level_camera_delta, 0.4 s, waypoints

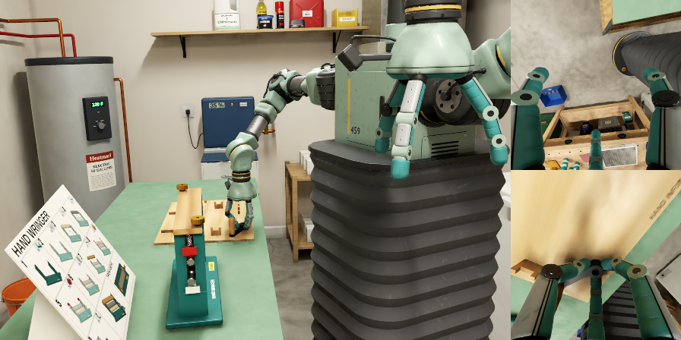R -57 516 1463, 0 100 0, 100 0 5, 18, tips 0 -17 147, 15 9 147, -13 8 147. L 198 113 549, 0 100 0, -39 0 92, 142, tips 0 82 147, 71 -41 147, -71 -41 147. Base. Camera 539, -1 22 97, 100 3 0

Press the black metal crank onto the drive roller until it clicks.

R500490500500500500484t500520488i474485482m525486482 L500500500 B500500500
